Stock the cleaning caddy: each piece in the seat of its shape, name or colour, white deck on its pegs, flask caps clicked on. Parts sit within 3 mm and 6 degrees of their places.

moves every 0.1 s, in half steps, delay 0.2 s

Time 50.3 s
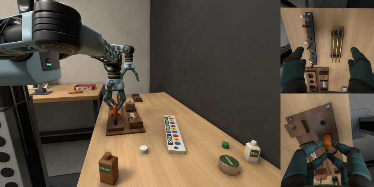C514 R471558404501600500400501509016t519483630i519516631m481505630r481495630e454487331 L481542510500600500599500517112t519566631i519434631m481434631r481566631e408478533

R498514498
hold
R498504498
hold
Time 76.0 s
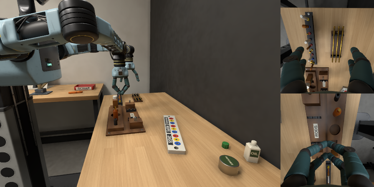C514 R478545419501600501402501483000t518495629i519505629m481506631r481496631e457478345 L481542510500600500599500517112t519566631i519434631m481434631r481566631e408478533

R571488346
R573488344r500502498
R573490344m500498499
R573490344t500509495i500486492m500484491r500516491
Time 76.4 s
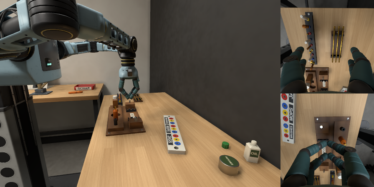C514 R491543393500600501402501483000t518493630i519507630m481508630r481495630e451479327 L481542510500600500599500517112t519566631i519434631m481434631r481566631e408477533

R571490346t500500501i500501501m500501501r500498501
R571490346e473506462
R571490346t500498501m500502501e481504475
R571490346t500501500i500500501e489504486
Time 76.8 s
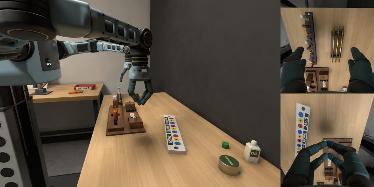C514 R505541364500600501402500483000t518492631i519508630m481508631r481493631e445481317 L481542510500600500599500517112t519566631i519434631m481434631r481566631e408477533

R570490353t500503498i500496497m500496497r500504497e498504498
R564496364t500513493i500481488m500481488r500519488e506504509
R547504394t500521486i500469477m500469477r500531476
R531512427r500529478
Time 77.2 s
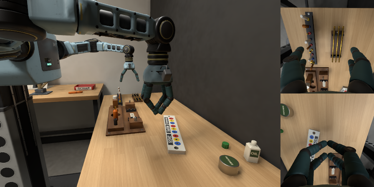C514 R516540343500600501402500483000t518494630i519506629m481507629r481495629e444481316 L481542510500600500599500517112t519566631i519434631m481434631r481566631e408478533

R515512461t500512492i500480487m500480487r500520486
Rt500505497i500489494m500489494r500511494
R501502496t500499500i500499499m500499499r500501499
Rt500496502i500504501m500503501r500497501
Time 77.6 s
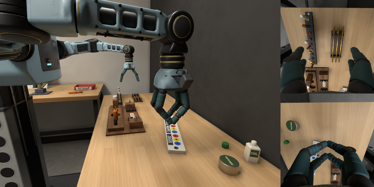C514 R520542334500600500402500483000t518494628i519505628m481506628r481495628e445482317 L481542510500600500599500517112t519566631i519434631m481434631r481566631e408477533

Rt500497501m500503501
hold
Rt500509496i500487493m500487493r500513493
Rt500519489i500473482m500473482r500527482
R496498503t500522486i500469476m500468476r500531476
